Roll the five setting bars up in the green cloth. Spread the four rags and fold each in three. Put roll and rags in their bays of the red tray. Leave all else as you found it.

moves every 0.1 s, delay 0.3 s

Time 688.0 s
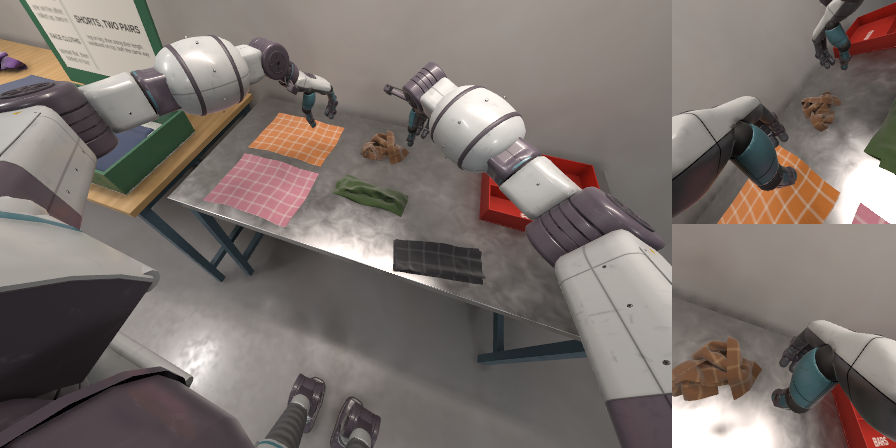C557 R569634425501600501565498576043t521527653i530590654m506590654e598583297 L485624438509599507421511440049t521477653i530407655m506407655e381564338 E524557

R492509506500510499500 L486498500500503499500
R491512507500510499500e476496512 L491499500500502499500
R491516507500510500500e475492513 L495500500500501500500
R490518508500509500500e472490513
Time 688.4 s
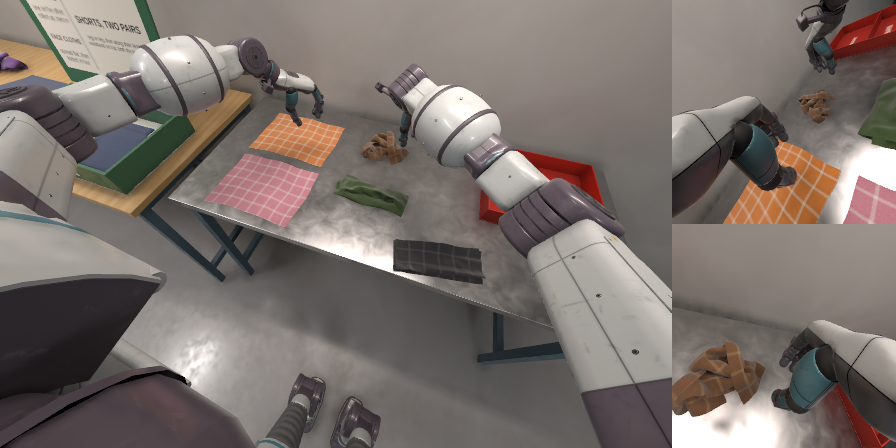C557 R565638428501600501577499563043t521526653i530590654m506590654e588583302 L474623437511599508416514447049t521477653i530407655m506407655e375564334 E524557

R491518509500508499500e470488513
R491522507500507499500e470491512
R493521506500505500500e475494509
R496517505500503500500e480494506
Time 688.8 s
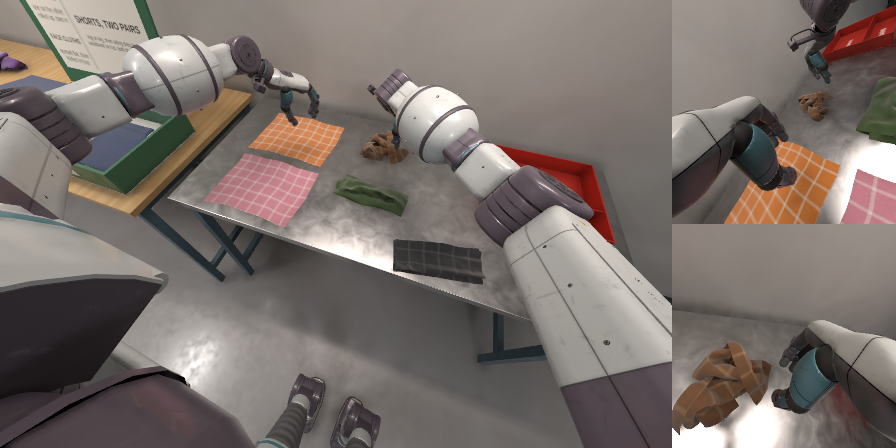C557 R562643430501600501585499553043t521526653i530590654m506590654e577580307 L472623437512599508415514449049t521477653i530407655m506407655e374563333 E524557

R499516502e485498503
R499517500501501500500
R500517500
R499517500
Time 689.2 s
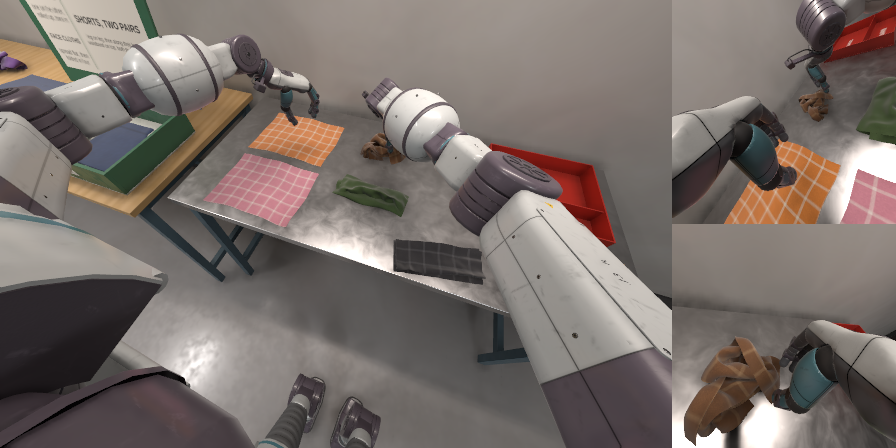C557 R559651433501600500589499545043t521526653i530590654m506590654e566576310 L472623437512599507415514449049t521477653i530407655m506407655e374563332 E524557

R500515500 L500500500
R500513500500500499500
R500511499
R500508499
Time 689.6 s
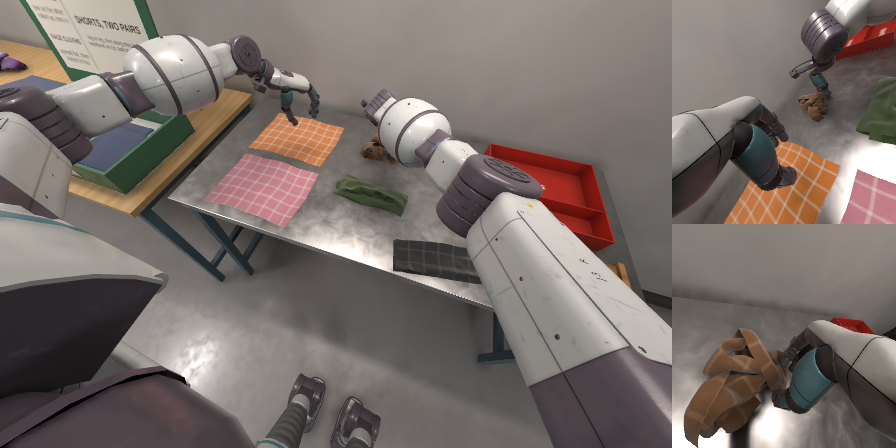C557 R558658433501600501590499544043t521526653i530590654m506590654e561579311 L472623437512599507415514449049t521477653i530407655m506407655e374564333 E524557

R501505500
hold
hold
hold
